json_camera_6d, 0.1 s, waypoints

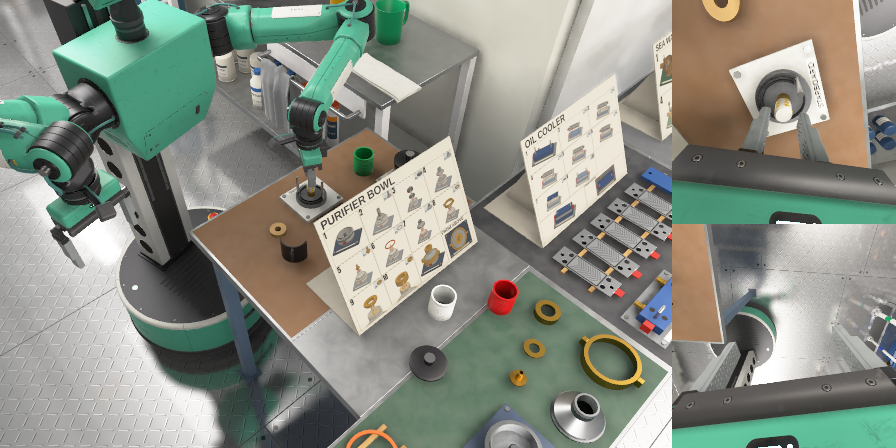R -415 27 987, 0 65 76, -57 62 -54, 110. L -69 -125 1470, 0 66 76, -22 -74 64, 32. Base. Camera 1115, 0 -66 -75
{"right": {"position": [-0.415, 0.027, 0.987], "rotation": [0.824, 0.429, -0.369, -0.566, 0.623, -0.540], "gripper": 0.110}, "left": {"position": [-0.069, -0.125, 1.470], "rotation": [-0.977, 0.165, -0.138, -0.215, -0.737, 0.641], "gripper": 0.032}, "base": [0.000, 0.000, 0.000]}

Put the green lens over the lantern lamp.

{"right": {"position": [-0.415, 0.027, 0.987], "rotation": [0.824, 0.428, -0.370, -0.566, 0.622, -0.541], "gripper": 0.110}, "left": {"position": [-0.060, -0.158, 1.442], "rotation": [-0.976, 0.167, -0.137, -0.216, -0.735, 0.642], "gripper": 0.040}, "base": [0.000, 0.000, 0.000]}
